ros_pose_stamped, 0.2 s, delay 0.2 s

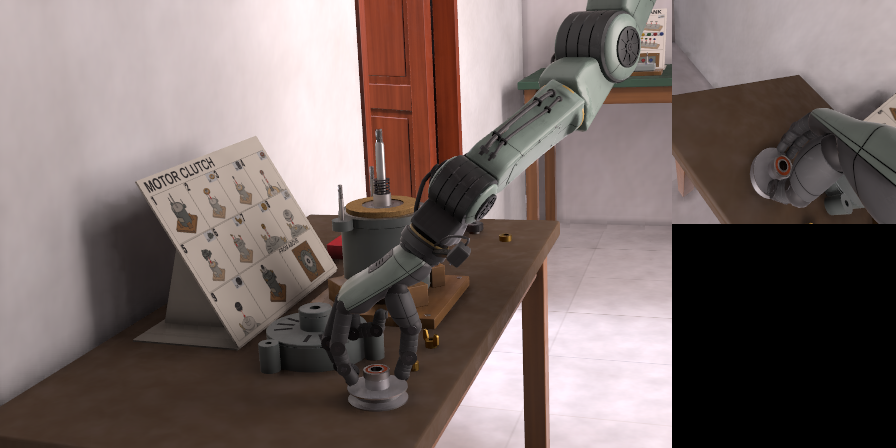R 255 655 44, 0 0 -100, 82 57 0, 46, tips 19 24 149, 31 89 150, 8 89 150, -13 48 80. Camera -480 1599 539, 62 -75 -24, -78 -63 -7
pose: {position: {x: 0.2547, y: 0.6547, z: 0.0436}, orientation: {x: -0.466, y: -0.885, z: 0.001, w: 0.001}}
gripper: {position: 0.0462}
thumb: {thumb_x: 0.0191, thumb_y: 0.0235, thumb_z: 0.1488}
index: {index_x: 0.0306, index_y: 0.0888, index_z: 0.1501}
middle: {middle_x: 0.0085, middle_y: 0.0889, middle_z: 0.1501}
ring: {ring_x: -0.0133, ring_y: 0.0482, ring_z: 0.0797}

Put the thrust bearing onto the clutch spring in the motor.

pose: {position: {x: 0.2546, y: 0.6546, z: 0.0436}, orientation: {x: -0.466, y: -0.885, z: 0.001, w: 0.001}}
gripper: {position: 0.0352}
thumb: {thumb_x: 0.0191, thumb_y: 0.0295, thumb_z: 0.1488}
index: {index_x: 0.0306, index_y: 0.0836, index_z: 0.1501}
middle: {middle_x: 0.0085, middle_y: 0.0829, middle_z: 0.1501}
ring: {ring_x: -0.0133, ring_y: 0.0489, ring_z: 0.0798}
